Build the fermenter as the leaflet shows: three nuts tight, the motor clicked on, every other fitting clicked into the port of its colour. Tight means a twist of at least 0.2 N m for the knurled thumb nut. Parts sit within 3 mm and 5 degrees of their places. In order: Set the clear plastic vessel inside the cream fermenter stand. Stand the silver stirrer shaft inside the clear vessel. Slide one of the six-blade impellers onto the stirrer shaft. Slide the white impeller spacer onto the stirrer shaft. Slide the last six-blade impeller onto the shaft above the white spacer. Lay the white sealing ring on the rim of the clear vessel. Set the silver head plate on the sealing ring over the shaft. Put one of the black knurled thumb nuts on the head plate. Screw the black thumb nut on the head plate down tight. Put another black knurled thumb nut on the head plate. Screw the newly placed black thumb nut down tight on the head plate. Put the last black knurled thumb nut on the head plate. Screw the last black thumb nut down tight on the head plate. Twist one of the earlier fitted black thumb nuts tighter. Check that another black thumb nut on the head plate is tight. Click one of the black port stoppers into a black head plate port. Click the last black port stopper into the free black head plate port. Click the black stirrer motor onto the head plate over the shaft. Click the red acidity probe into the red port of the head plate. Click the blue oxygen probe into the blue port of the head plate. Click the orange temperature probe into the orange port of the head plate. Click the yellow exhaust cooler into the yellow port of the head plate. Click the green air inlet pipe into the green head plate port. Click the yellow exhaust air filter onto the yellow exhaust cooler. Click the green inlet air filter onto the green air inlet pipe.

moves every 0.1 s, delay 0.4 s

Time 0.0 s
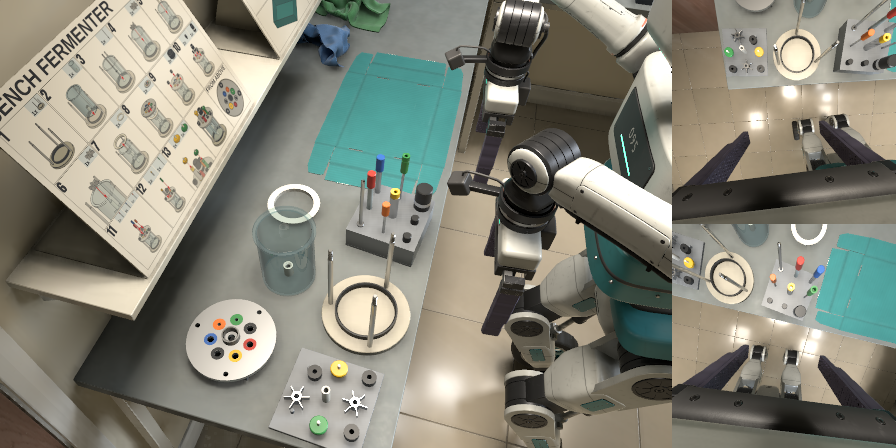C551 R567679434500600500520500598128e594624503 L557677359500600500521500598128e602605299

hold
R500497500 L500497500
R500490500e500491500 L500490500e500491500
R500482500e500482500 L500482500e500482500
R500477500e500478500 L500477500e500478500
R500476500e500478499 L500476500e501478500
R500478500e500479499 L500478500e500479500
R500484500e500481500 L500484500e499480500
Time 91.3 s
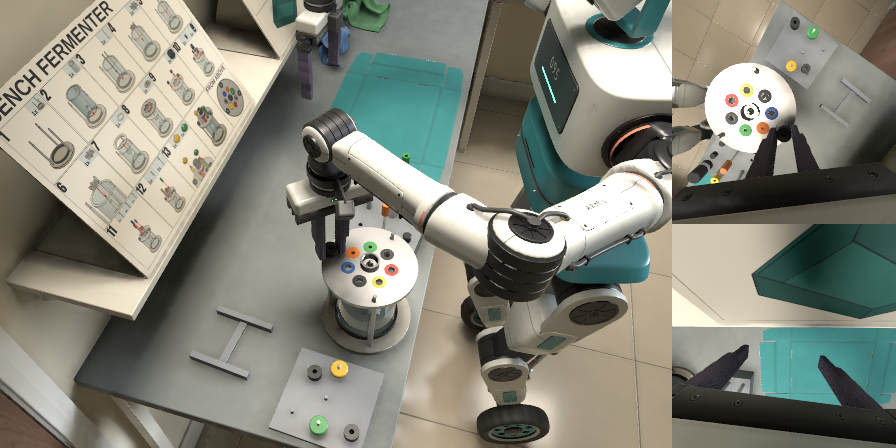C551 R492689506500600500542500591128e555627547 L497697393500600500402500481026e550628339

L501500501500552500500
L501500501500552500500
L501500501500552500500
L501500501499552500500e500500500
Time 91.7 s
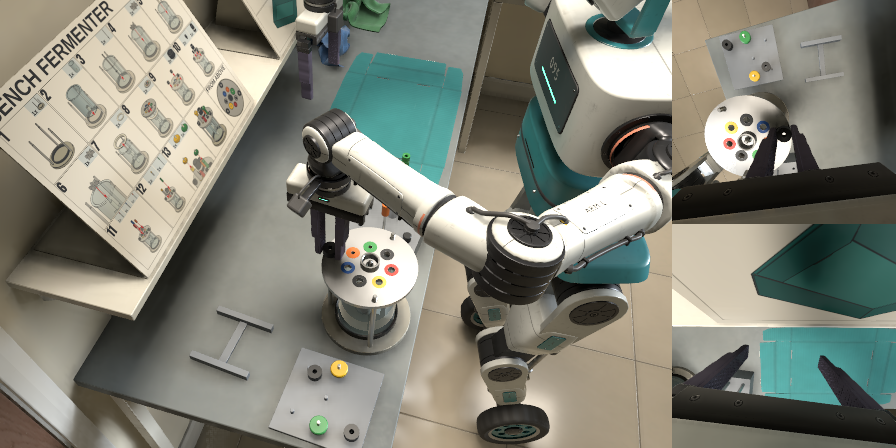C551 R492689506500600500542500591128e555627547 L497697393500600500418500557026e549629339

L501500501499552500500
L501500501500552500500
L501500500500549500510
L501500500499531500500
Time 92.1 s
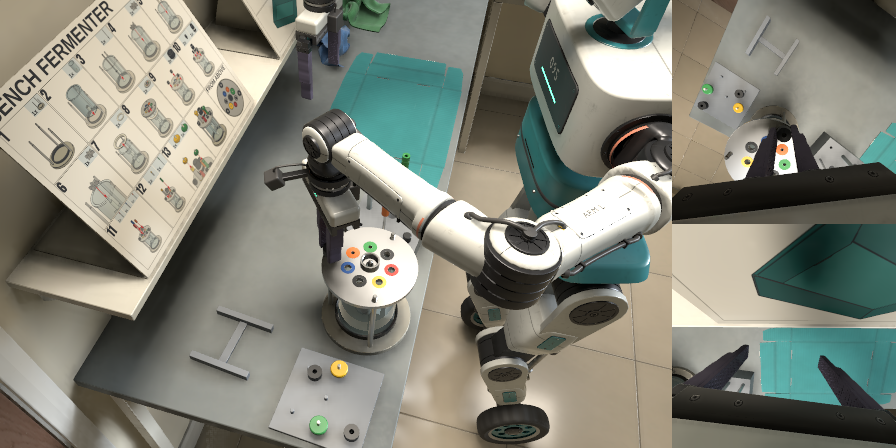C551 R492689506500600500542500591128e555627547 L496697393500600500482500598026e549631339

L501500500499508500500
L501500500500480500500
L500500500500457500500e501495500
L499501500500447500500
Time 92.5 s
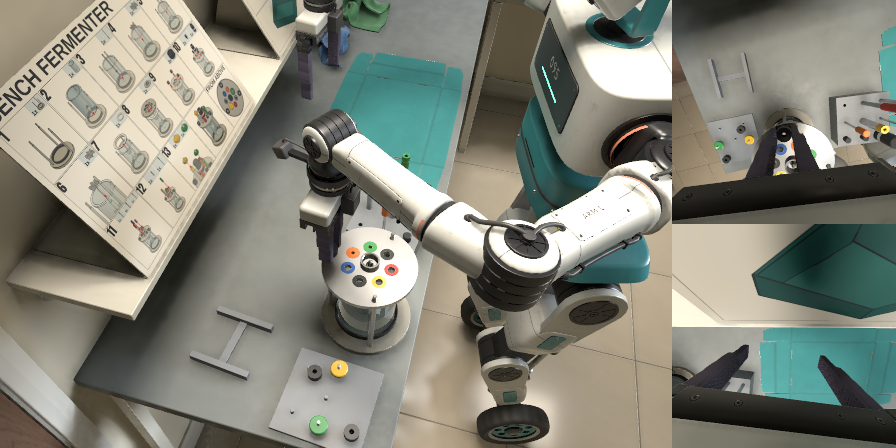C551 R492689506500600500542500591128e555627547 L496697393499600500553500585026e549632339

L500500500500446500500
L500500500500446500500
L500500499500446500500
L500500500500446500500e501496500
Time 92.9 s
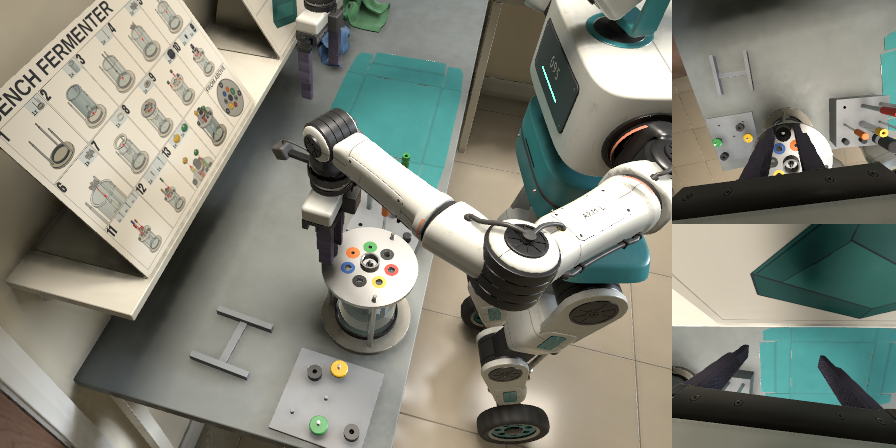C551 R492689506500600500542500591128e555627547 L497697393500600500516500599036e549631339

L500500500501446500500
L500500500501446501500
L500500500500446500500
L500500500500446500500e500494502
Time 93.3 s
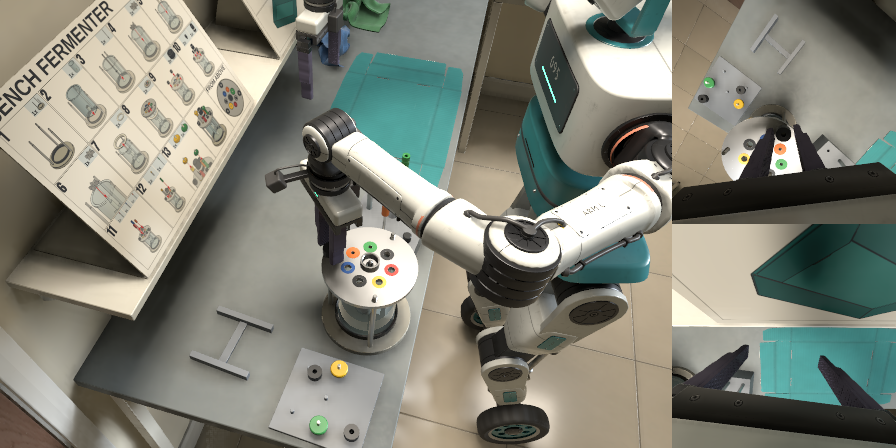C551 R492689506500600500542500591128e555627547 L497698393500600499439500579036e549630339

L500500500500446500500
L500499500500446500500
L500499500500446500500
L500500500500446501500
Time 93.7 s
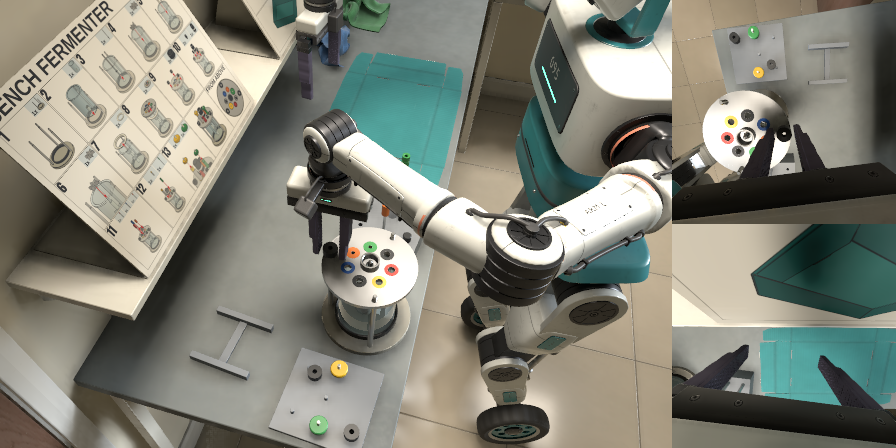C551 R492689506500600500542500591128e555627547 L497698393500600500400500499036e550628340

L500500501500446501500e501495500
L500500500500446500500
L500500500501446500500
L500501500500446500500e501494501
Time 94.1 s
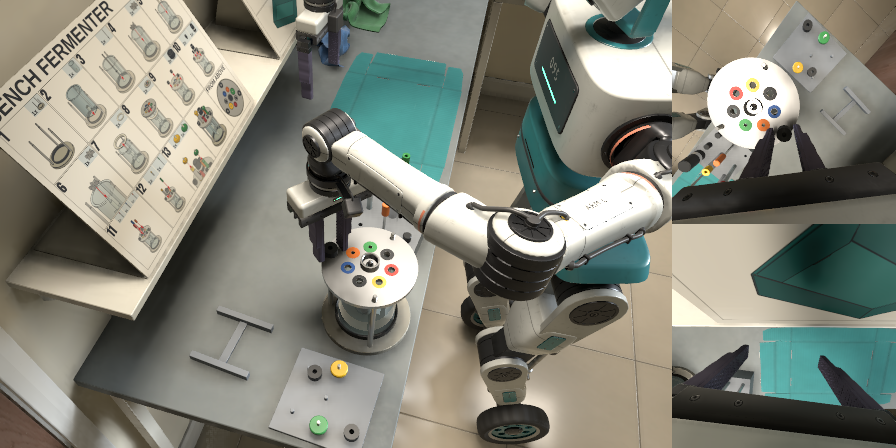C551 R492689506500600500542500591128e555627547 L497697393500600500426500433036e550627340

L500500500500446500500
L500499501500446500500
L500500499500446500500
L500500499500446501500
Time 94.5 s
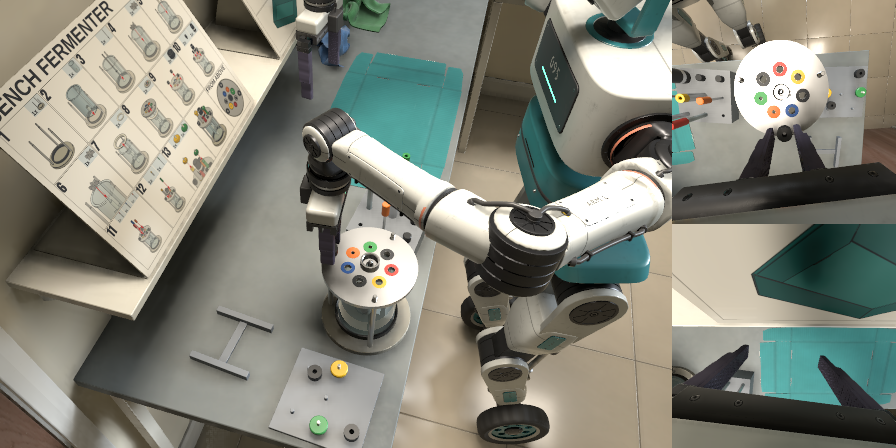C551 R492689506500600500542500591128e555627547 L497697393500600500498500400036e550625340

L500500500500446500500e501493502
L500500500500446500500
L500500500500446500500
L500500501500446500500
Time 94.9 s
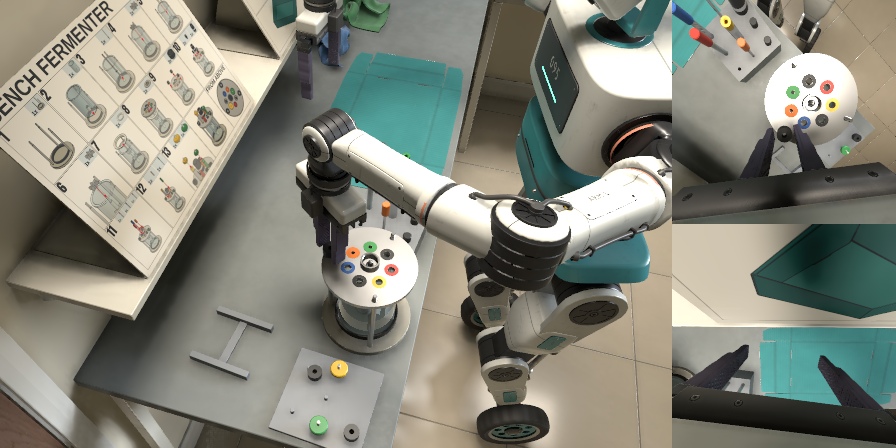C551 R492689506500600500542500591128e555627547 L497697393500600500572500431036e550623340

L500500500500450500476
L500500500500469500500
hold
hold
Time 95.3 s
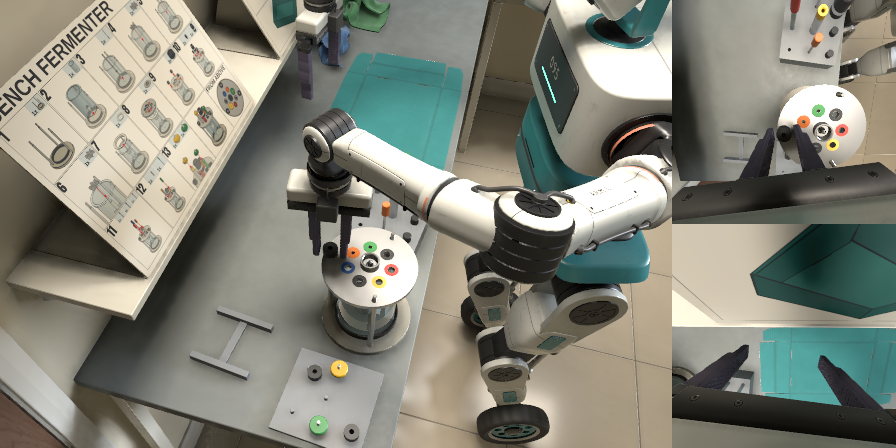C551 R492689506500600500542500591128e555627547 L497697393500600500600500506036e550620341

hold
hold
hold
hold
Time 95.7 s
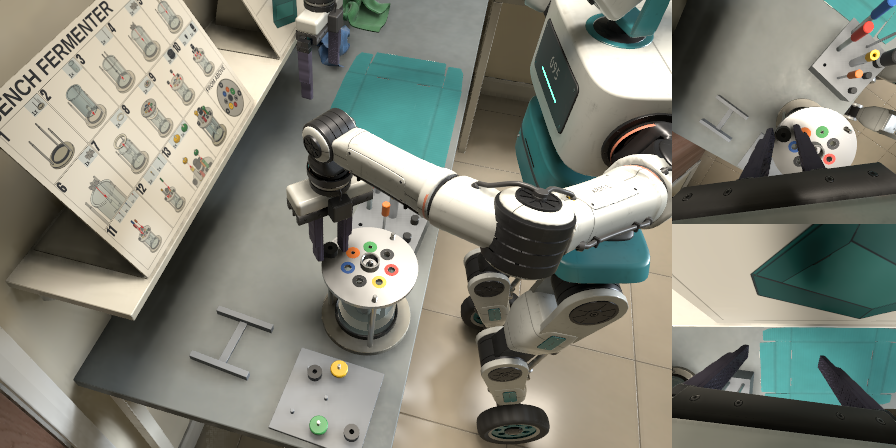C551 R492689506500600500542500591128e555627547 L497697393500600500591500542026e550620342

L500500500500523500500
L500500500500546500500e500502499
L500500500500553500500
L500500500500553500500
L500500500500554500500
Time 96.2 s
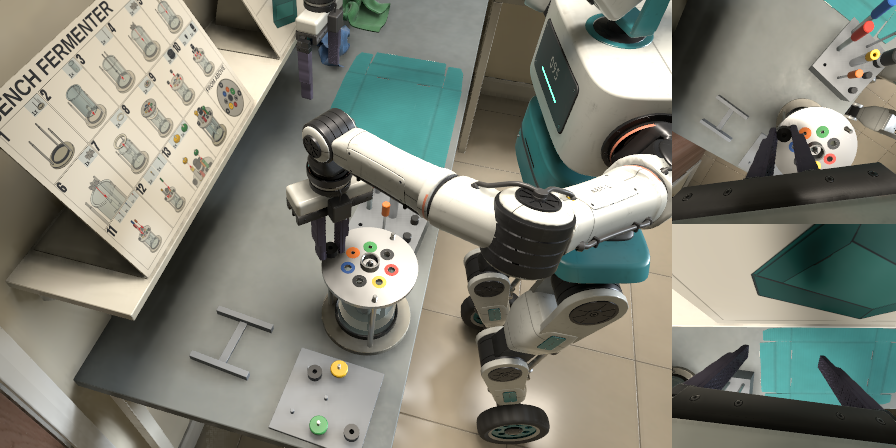C551 R492689506500600500542500591128e555627547 L497697393500600500596500529025e550620341

L500500500500554500500
L500500500500554500500
L500500500500554500500e499503500
L500500500500553500500
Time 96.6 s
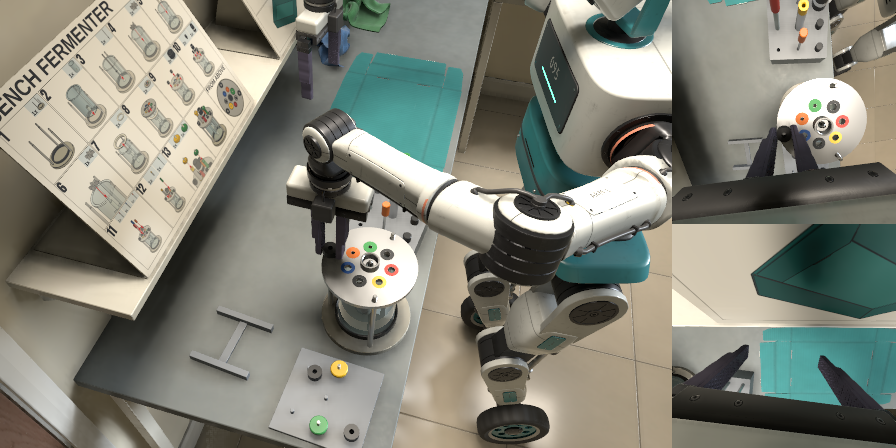C551 R492689506500600500542500591128e555627547 L497698393500600500587500450025e550622341

L500500500499553500500
L500500500499554500500
L500500500500554500500
L500500501500554500500e500500500
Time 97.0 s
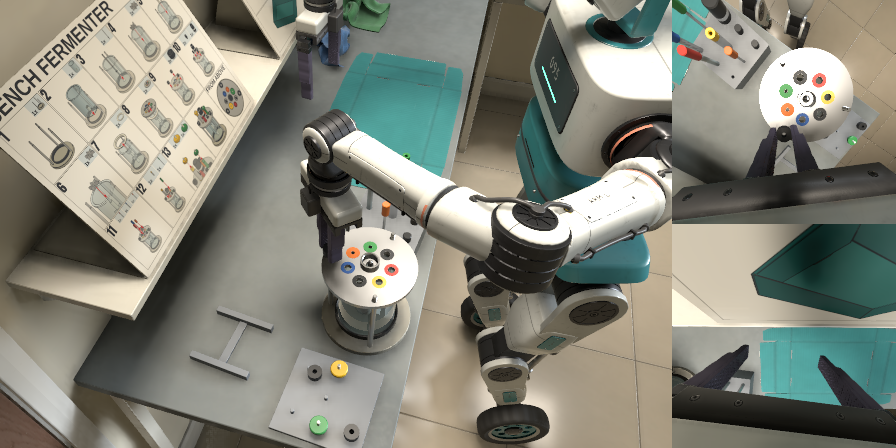C551 R492689506500600500542500591128e555627547 L497698393500600500524500403025e550624340

L500500501499554500500
L500500501499554500500
L500500501500554500500
L500500501500554500500
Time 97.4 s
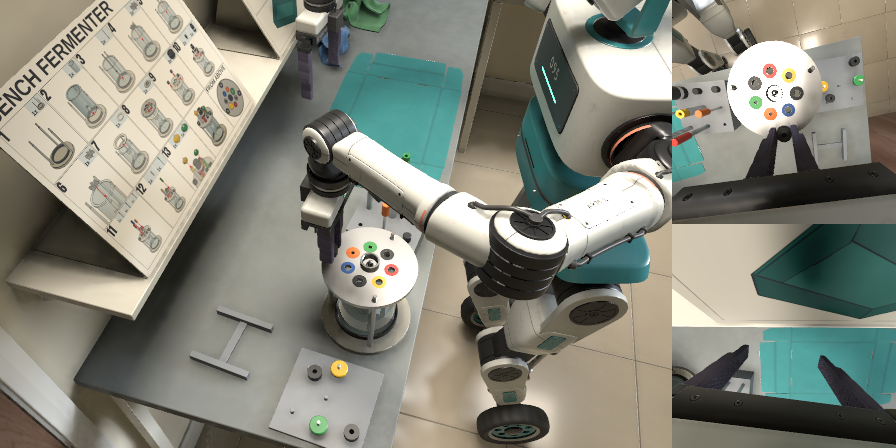C551 R492689506500600500542500591128e555627547 L497698393500600500445500416025e550626340

L500500501500553500500
L500500501500553500500
L500500501500554500500
L500500501500554500500e500500500
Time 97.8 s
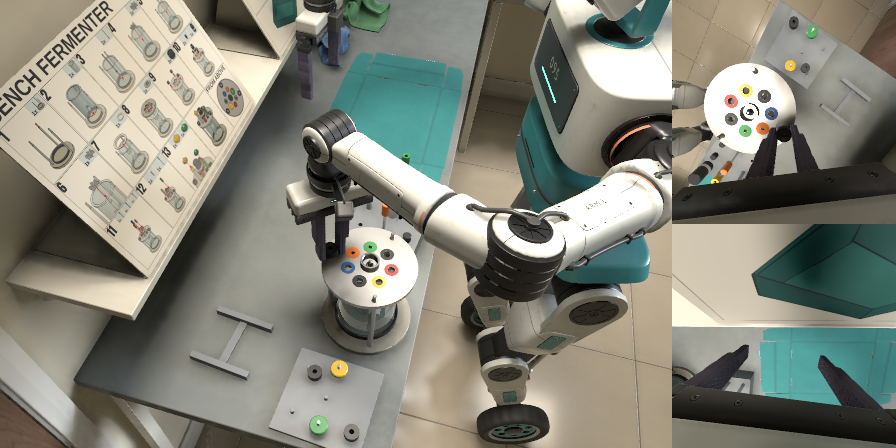C551 R492689506500600500542500591128e555627547 L497698393500600500401500483025e550628339

L500500501500554500500
L501500501500554500500
L501500501500554500500
L501500501500554500500
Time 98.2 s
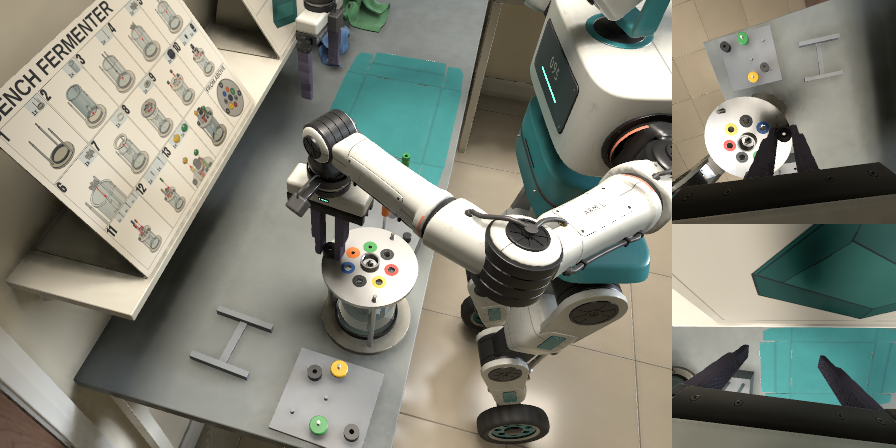C551 R492689506500600500542500591128e555627547 L497698393499600500420500560025e549629339

L501500501499553500500
L501500501499553500500e499501501
L501500500499550500511
L501500500499532500500
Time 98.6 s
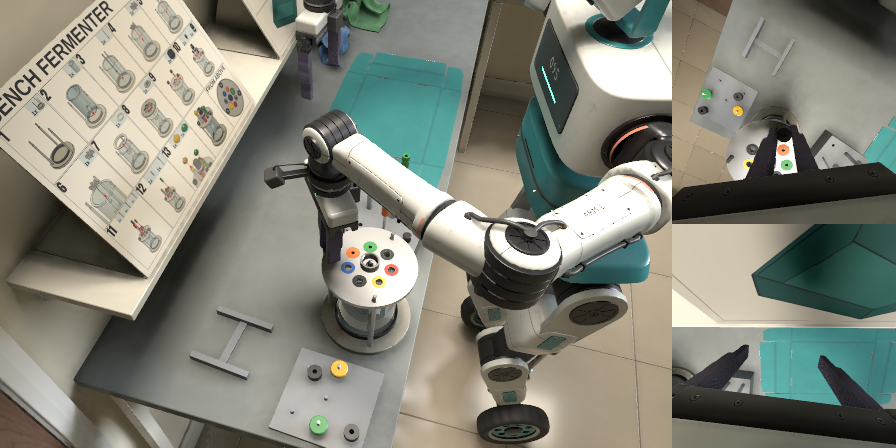C551 R492689506500600500542500591128e555627547 L497698393499600500489500599025e549631339

L501500500500509500500
L501500500500480500500
L500500500500457500500
L499500500500448500500e500496501
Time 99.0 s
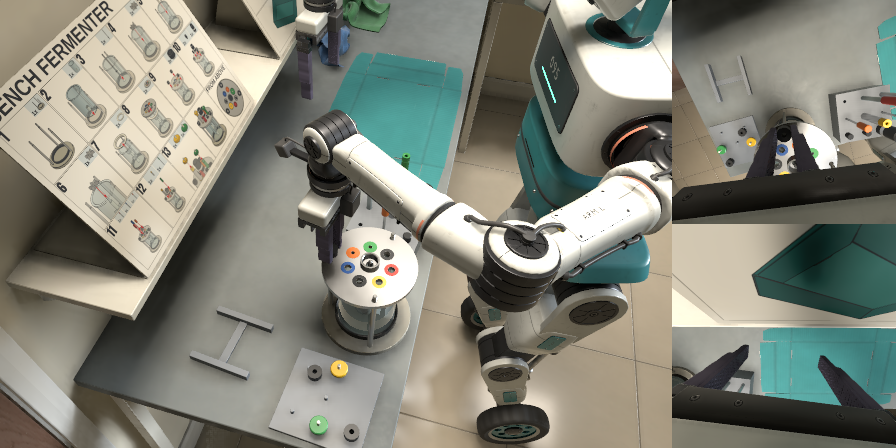C551 R492689506500600500542500591128e555627547 L497698393499600500553500585025e549632339

L500500500500446500500
L500500500500446500500
L500500500500446500500e500496501
L500500499500446500500
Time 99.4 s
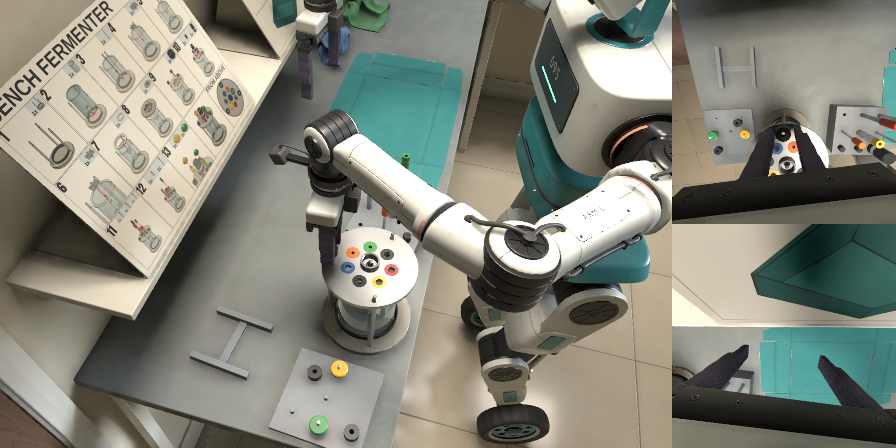C551 R492689506500600500542500591128e555627547 L497698393499600500505500600036e549631339

L500500500501446500500
L500500500501446500500
L500500500500446500500e501494501
L500500500500446500500
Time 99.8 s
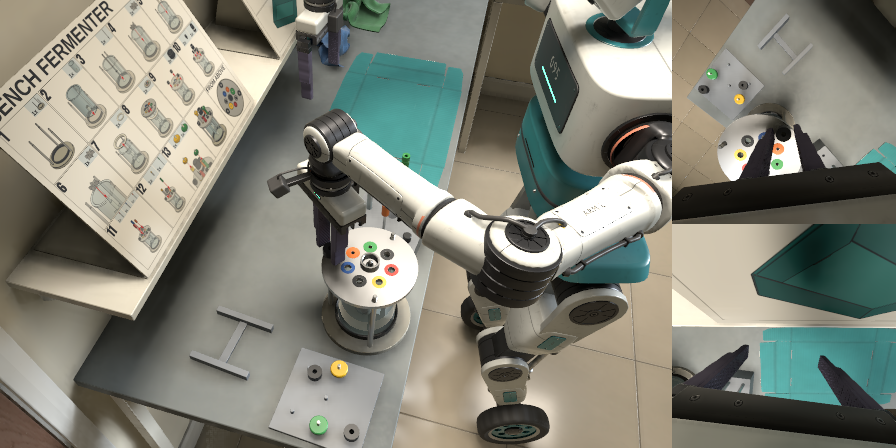C551 R492689506500600500542500591128e555627547 L497698393499600499430500572036e549630339

L500500500500446500500
L500500500500446500500
L500500500500446500500
L500500500501446501500e501494500
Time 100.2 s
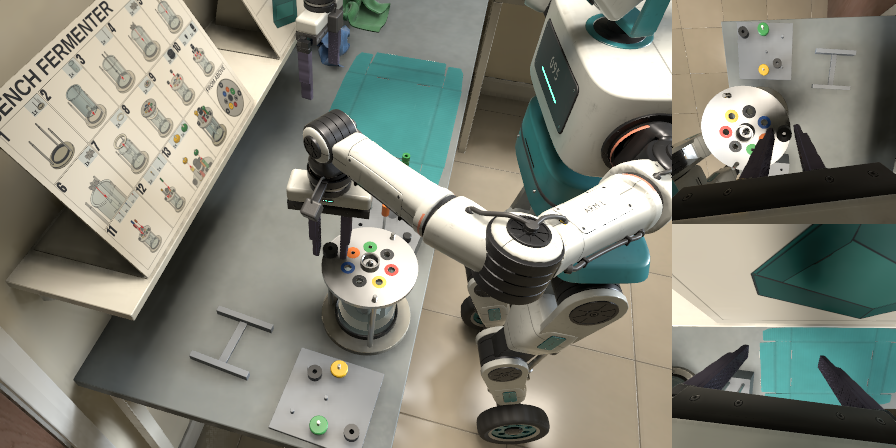C551 R492689506500600500542500591128e555628547 L497698393500600500400500498036e550628340

L500500500500446501500
L500500500500446500500
L500500500500447500500
L500500500500447500500
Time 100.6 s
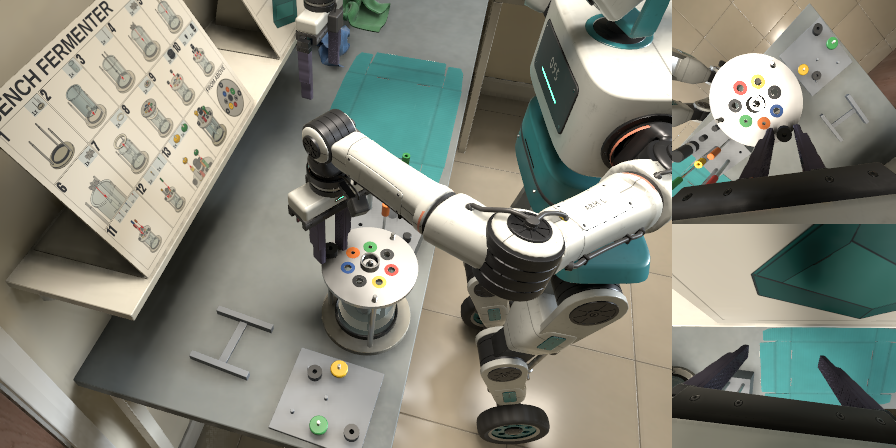C551 R492689506500600500542500591128e555627547 L497698393500600500434500425036e550627340

L500500501500446500500
L500500500500446501500e501493501
L500500500500446501500
L500500500501446500500
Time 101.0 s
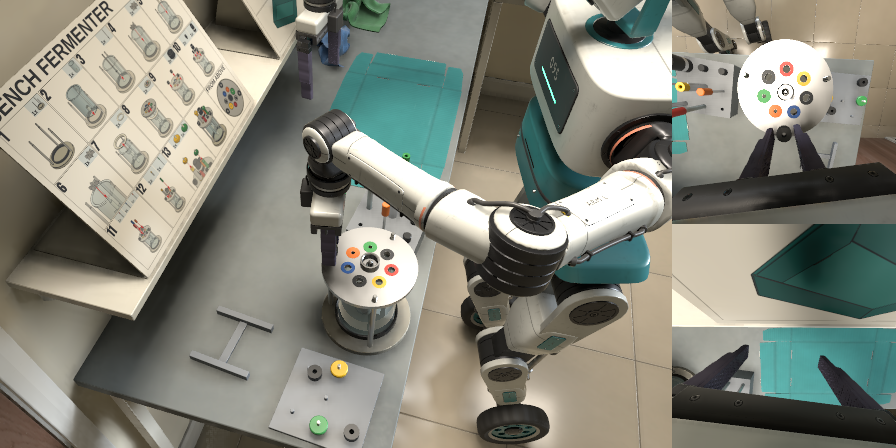C551 R492689506500600500542500591128e555627547 L497698393500600499509500400036e550625340

L500500500501446500500
L500500499500446500500
L500500500500446500500e501492503
L500500500500446500500
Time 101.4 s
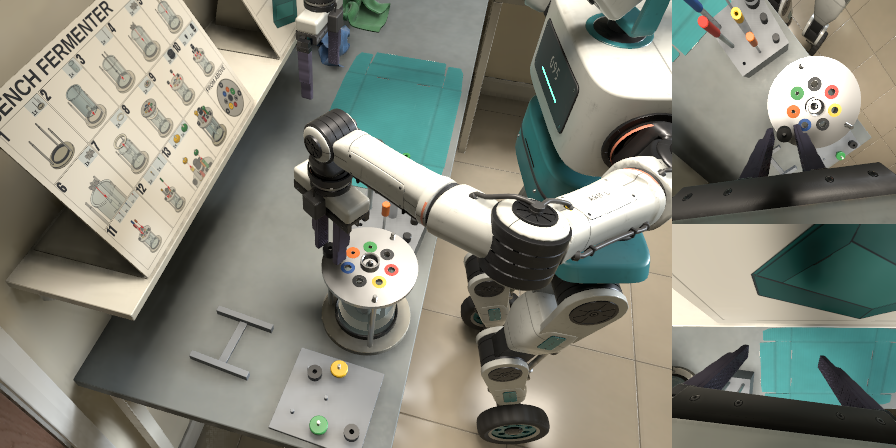C551 R492689506500600500542500591128e555627547 L497698393499600500579500439036e550623340

L500499500500450500476
L500500500500470500500
L500500500
hold
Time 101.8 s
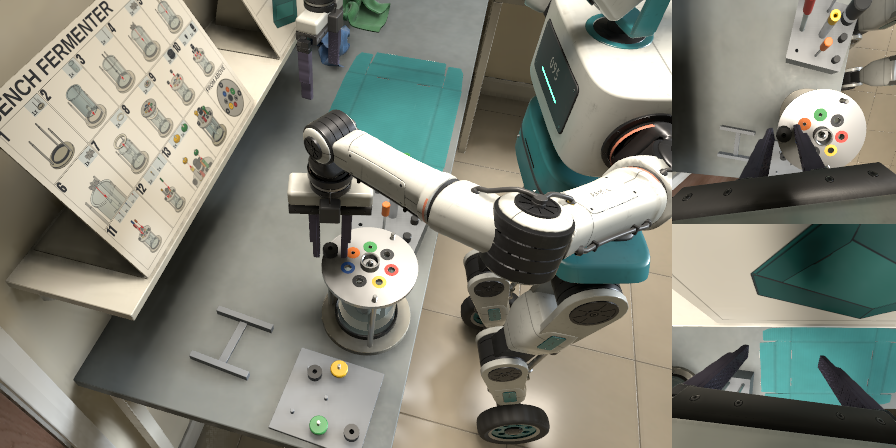C551 R492689506500600500542500591128e555628547 L497698393499600500599501516036e551620341

hold
hold
hold
L500500500500523500500
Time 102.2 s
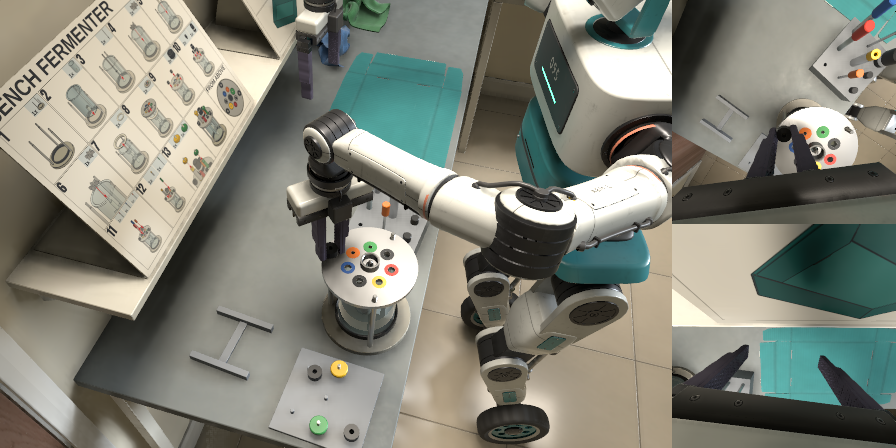C551 R492689506500600500542500591128e555627547 L497698393499600500591501542024e551620342

L500500500500545500500
L500500500500553500500
L500500500500553500500
L500500500500554500500e499502500
L500500500500554500500
L500500500499554500500
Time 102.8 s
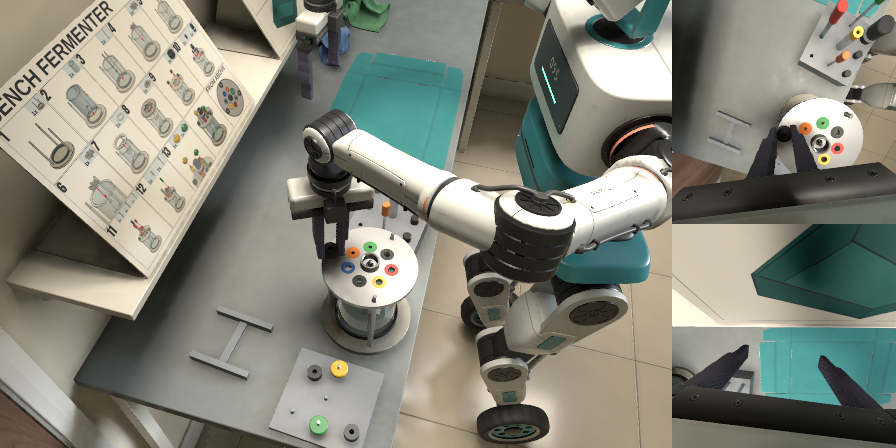C551 R492689506500600500542500591128e555627547 L497698393499600500600501499024e550622341

L500500500499554500500
L500500500500553500500
L500500500500553500500
L500500500499554500500
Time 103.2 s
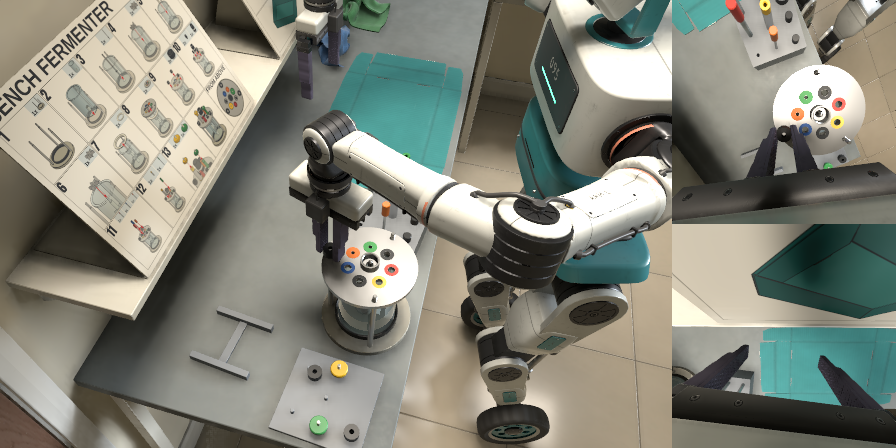C551 R492689506500600500542500591128e555627547 L497698393499600500568500426024e550624340

L500500501499554500500e499501501
L500500501499554500500
L500500501499554500500
L500500500499554500500
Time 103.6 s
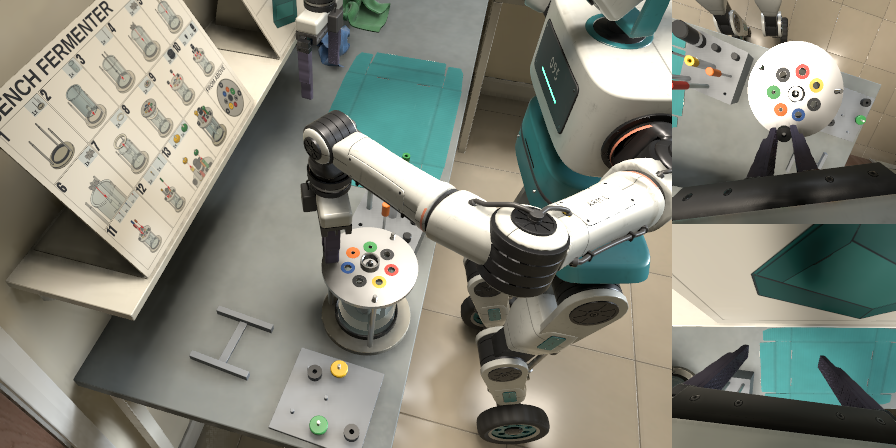C551 R492689506500600500542500591128e555627547 L497698393500600500493500400024e550626339

L500500501499554500500
L500500501499554500500e499502501
L500500501499553500500
L500500501499553500500
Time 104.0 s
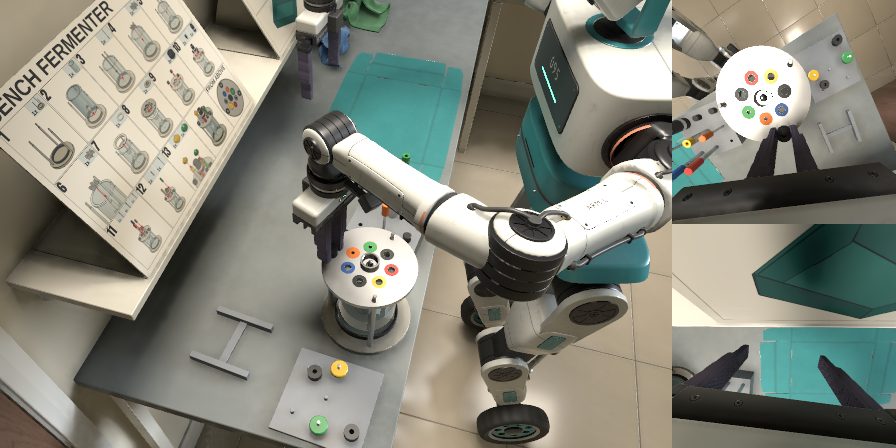C551 R492689506500600500542500591128e555627547 L497698393500600500423500437024e550628339

L500500501500554500500
L500500501500554500500e500500500
L500500501500554500500
L500500501500554500500
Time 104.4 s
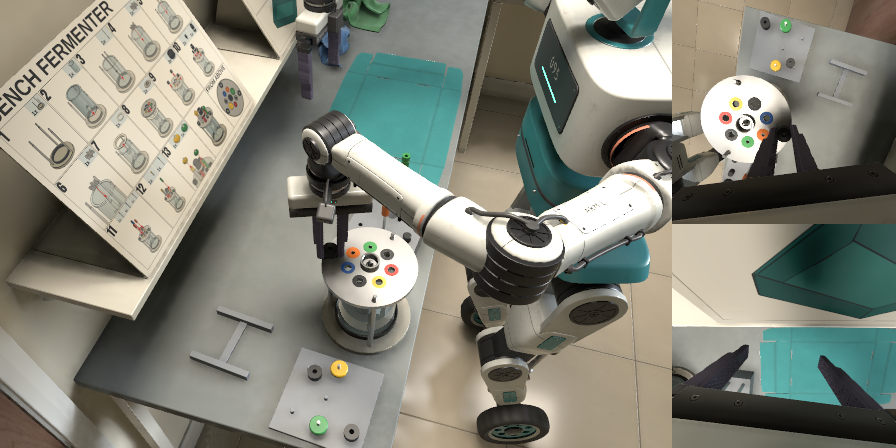C551 R492689506500600500542500591128e555627547 L497698393500600500401500513024e549629339

L500500501500554500500
L500500501500554500500
L501500501500554500500
L501500500500554500500e501500499
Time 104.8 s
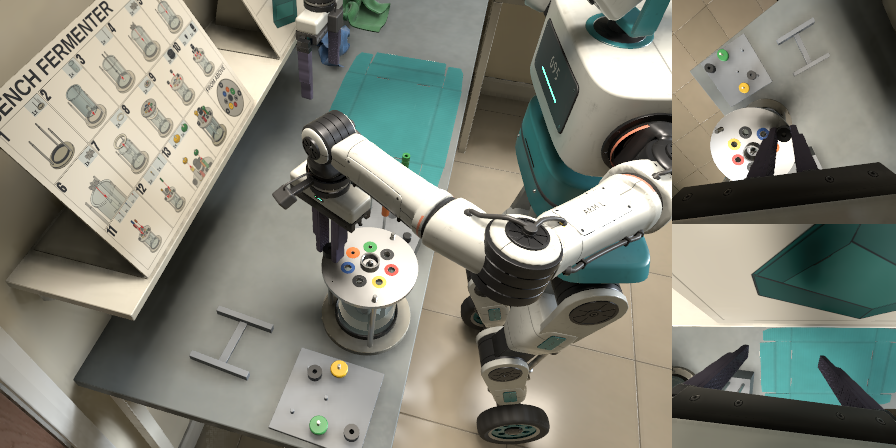C551 R492689506500600500542500591128e555627547 L497698393500600500442500581024e549630339

L501500500500550500512
L500500500500531500500
L500500501500508500500
L500500500500480500500
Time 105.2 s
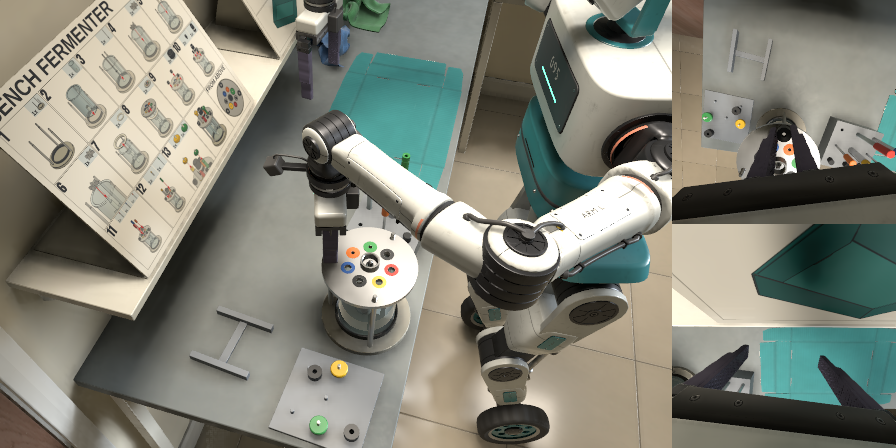C551 R492689506500600500542500591128e555627547 L497698393500600500519500598024e549631339

L500500500500457500500
L500500500500448500500
L500500500500446500500e501495500
L500500500500446500500
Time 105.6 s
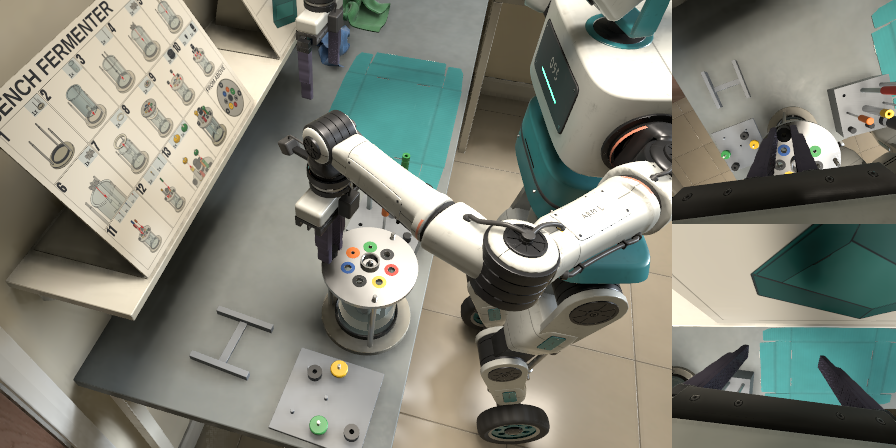C551 R492689506500600500542500591128e555627547 L497698393500600500549500587036e549632339

L500500500500446500500
L500500500501446501500
L500500500501446501500
L500500500500446500500e501496500
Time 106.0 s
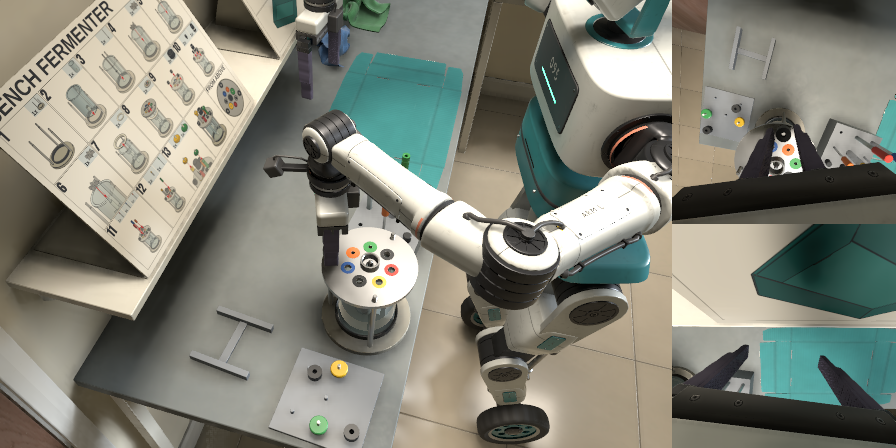C551 R492689506500600500542500591128e555627547 L497698393500600499474501597036e549630339

L500500500500446500500
L500500500500446500500
L500500500501446500500
L500500500501446500500e501495500
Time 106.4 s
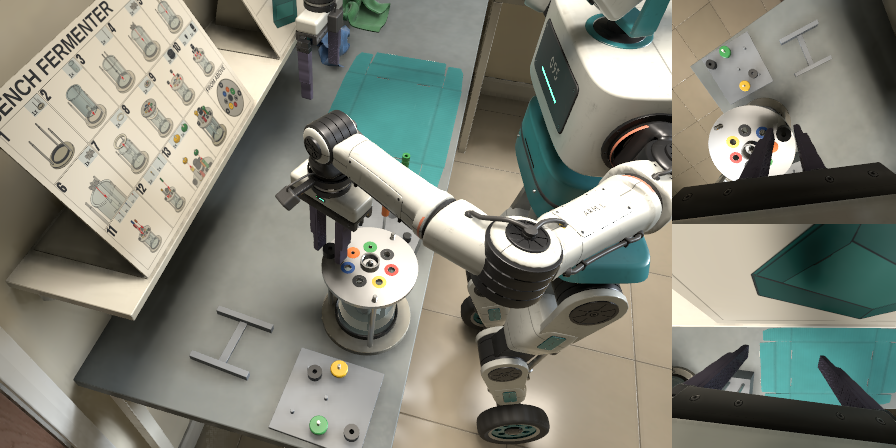C551 R492689506500600500542500591128e555627547 L497698393499600500412499547036e549629339

L500500500500446500500
L500500500500447500500
L500500500500447500500
L500500500500446500500e501494501
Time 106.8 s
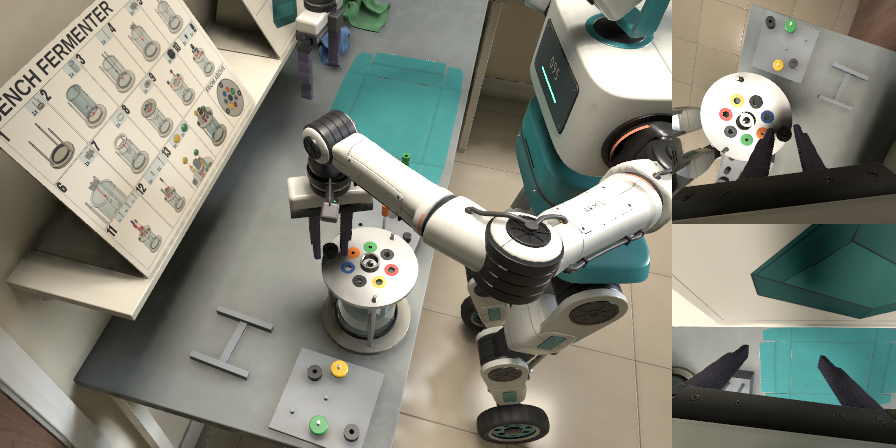C551 R492689506500600500542500591128e555627547 L497698393500600500406500467036e550628339

L500500500500446500500
L500500500500446500500
L500499500500446501500
L500499500500446501500
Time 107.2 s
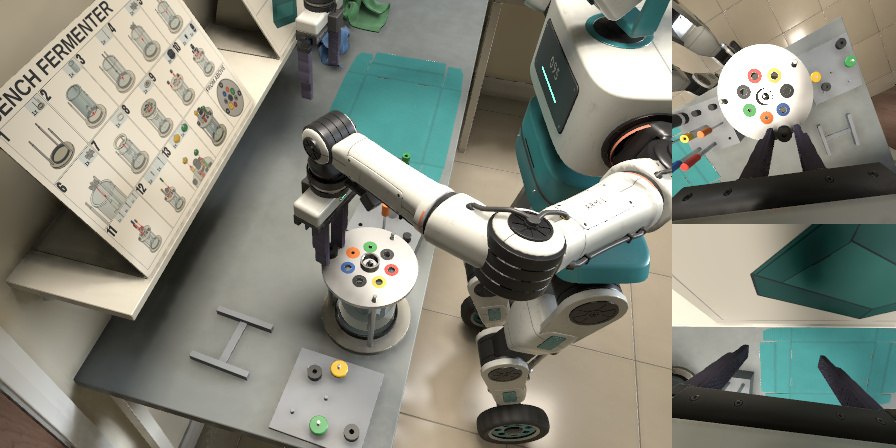C551 R492689506500600500542500591128e555627547 L497698393500600500459500409036e550626340

L500500500500446500500e501494501
L500501500500446500500
L500500500500446500500
L500500500501446500500
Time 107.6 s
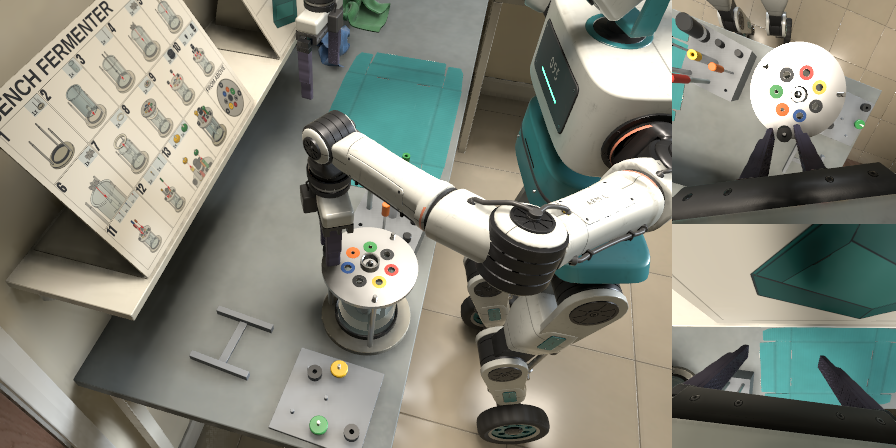C551 R492689506500600500542500591128e555627547 L497698393499600500539500408036e550625340

L500500500501446500500e501493502
L500500500500446500500
L500499500500450500476
L500500500500470500500
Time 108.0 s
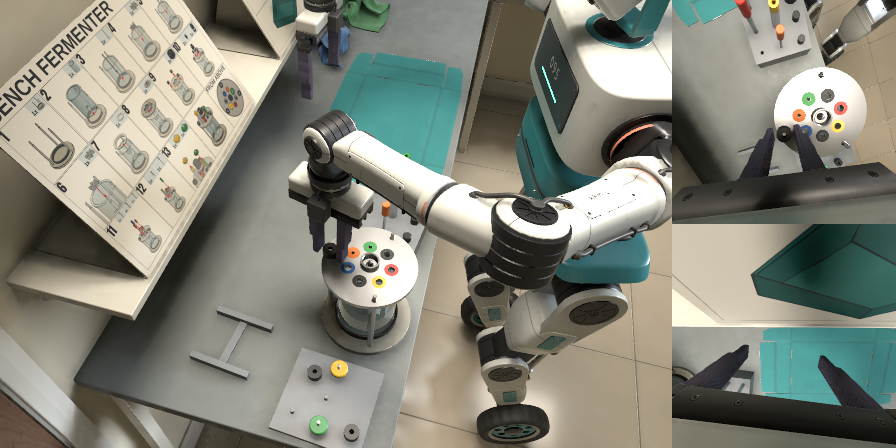C551 R492689506500600500542500591128e555627547 L497698393499600500594500466036e550623341

hold
L500500500
hold
hold
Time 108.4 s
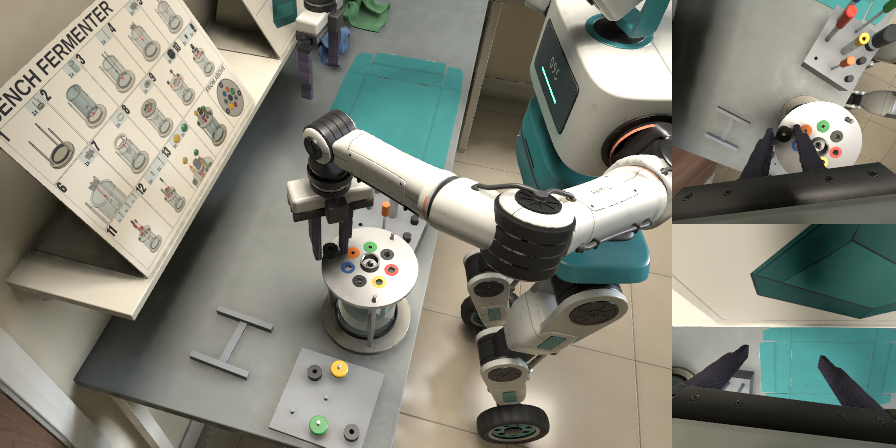C551 R492689506500600500542500591128e555627547 L497698393499600500592501539036e551620341

hold
hold
L500500500500523500500
L500500500500545500500
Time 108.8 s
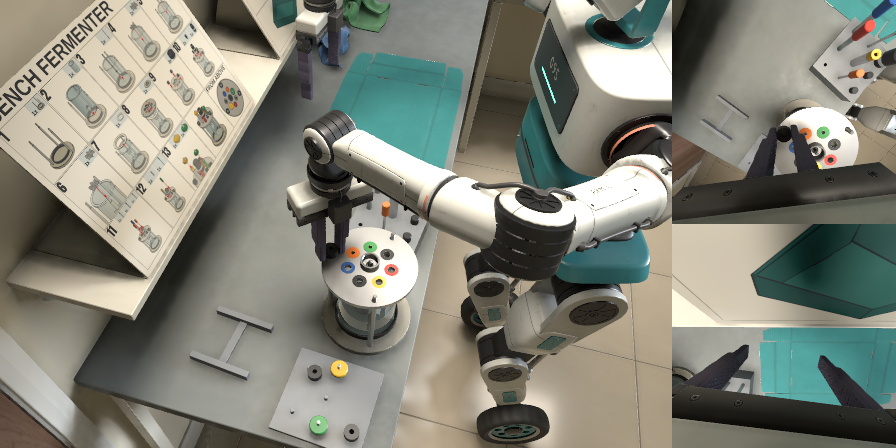C551 R492689506500600500542500591128e555627547 L497698393499600500591501542025e551620341

L500500500500553500500
L500500500500554500500
L500500500499554500500
L500500500499553500500e499503500
L500500500500553500500
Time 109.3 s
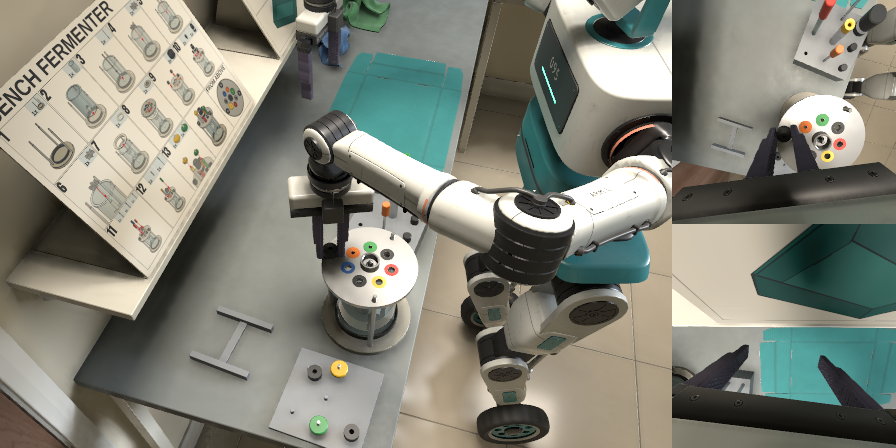C551 R492689506500600500542500591128e555627547 L497698393499600500599501489025e550622341

L500500500500554500500
L500500500499554500500
L500500500499554500500e499501501
L500500500499554500500
